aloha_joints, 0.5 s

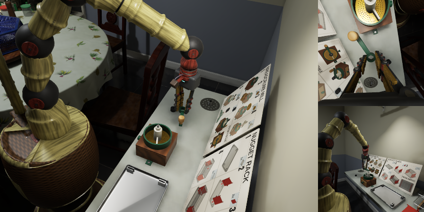R joints 41 10 21 92 1 57 -47, 460 -365 998, 1 0 -100, -10 99 0, 28. Torso joints 145. Base. Camera -180 -825 1682, 55 51 -66, 71 -70 5
[0.711, 0.171, 0.362, 1.612, 0.014, 0.986, -0.824, 0.21, 0.145, 0.000, 0.000, 0.000]

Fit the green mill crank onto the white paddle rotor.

[0.852, -0.013, 0.348, 1.747, 0.000, 1.055, -1.016, 0.14, 0.145, 0.000, 0.000, 0.000]
